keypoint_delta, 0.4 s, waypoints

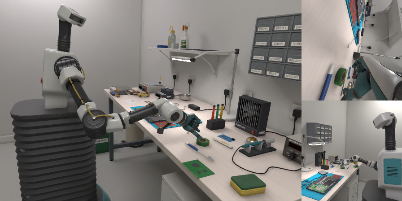R 250 410 947, 78 62 -8, 10 0 99, 47, tips 15 4 123, 15 89 124, 6 44 74, -10 40 66, -22 39 60. Camera 460, 1 26 97, 100 -4 0

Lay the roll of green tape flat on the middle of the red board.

R512531497t500500500i500499500m500500500r500500500l500500499
